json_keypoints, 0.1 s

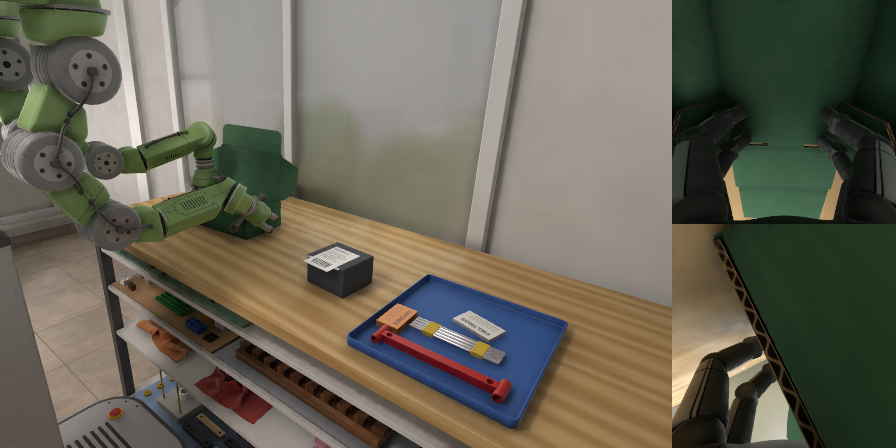R 595 -128 40, 79 28 -54, -2 90 44, 15, tips 18 -17 144, 18 14 142, -18 24 145, -18 1 145. L 554 124 18, 1 -3 -100, -99 -11 0, 80, tips 19 48 147, 18 -48 147, -18 -48 147, -18 48 146. Base. Camera -262 -1056 508, 74 57 -36, 62 -78 3
{"right": {"points": [500.0, -161.8, 104.5, 595.5, -144.0, 32.0, 595.0, -112.5, 47.5], "thumb": [18.4, -16.7, 143.8], "index": [18.4, 14.4, 142.0], "middle": [-18.4, 23.7, 145.4], "ring": [-18.4, 1.2, 144.9]}, "left": {"points": [553.7, 127.5, 138.0, 504.8, 118.6, 18.0, 603.9, 129.1, 18.2], "thumb": [18.6, 47.8, 146.6], "index": [18.4, -47.8, 146.6], "middle": [-18.4, -47.9, 146.5], "ring": [-18.4, 48.4, 146.4]}, "base": [0.0, 0.0, 0.000]}

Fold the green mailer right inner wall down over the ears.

{"right": {"points": [499.8, -164.2, 103.3, 595.1, -147.8, 28.9, 593.9, -108.1, 49.4], "thumb": [18.4, -19.4, 144.9], "index": [18.9, 22.3, 144.4], "middle": [-17.9, 15.7, 143.9], "ring": [-17.9, 11.2, 139.3]}, "left": {"points": [553.7, 122.9, 131.7, 502.8, 117.0, 11.7, 604.7, 127.9, 11.7], "thumb": [17.6, 48.8, 146.6], "index": [18.4, -49.9, 146.3], "middle": [-18.4, -48.3, 146.8], "ring": [-18.4, 47.9, 146.6]}}
